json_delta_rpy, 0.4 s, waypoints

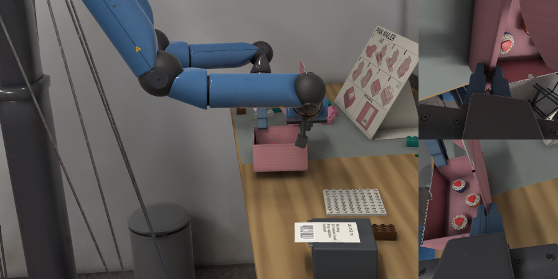R 582 -49 137, 10 79 -60, 99 -12 0, 4. L 493 161 70, -6 -57 -82, -8 -82 57, 14. Base. Camera 344 -1492 611, 0 95 -33, 100 -2 -6

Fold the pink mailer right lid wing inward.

{"right": {"position": {"x": 3.0, "y": 4.8, "z": -1.5}, "rotation": {"roll": 0.2, "pitch": 0.4, "yaw": -0.1}, "grip": 0.00}, "left": {"position": {"x": -1.6, "y": -2.8, "z": -3.8}, "rotation": {"roll": -0.3, "pitch": 0.3, "yaw": -0.3}, "grip": 0.12}}
